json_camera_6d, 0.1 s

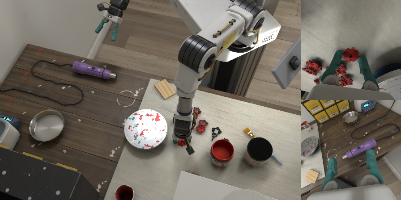R -193 -283 1374, -42 89 20, -83 -46 31, 72. L 130 166 1317, 6 48 87, -100 5 4, 40. Camera 1256, -6 -48 -88
{"right": {"position": [-0.193, -0.283, 1.374], "rotation": [-0.361, 0.037, -0.932, -0.835, -0.458, 0.306], "gripper": 0.072}, "left": {"position": [0.130, 0.166, 1.317], "rotation": [0.030, 0.874, -0.485, -0.998, 0.053, 0.035], "gripper": 0.040}}

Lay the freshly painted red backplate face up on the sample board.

{"right": {"position": [-0.193, -0.282, 1.373], "rotation": [-0.361, 0.038, -0.932, -0.835, -0.458, 0.305], "gripper": 0.072}, "left": {"position": [0.130, 0.164, 1.312], "rotation": [0.030, 0.877, -0.480, -0.998, 0.054, 0.036], "gripper": 0.039}}
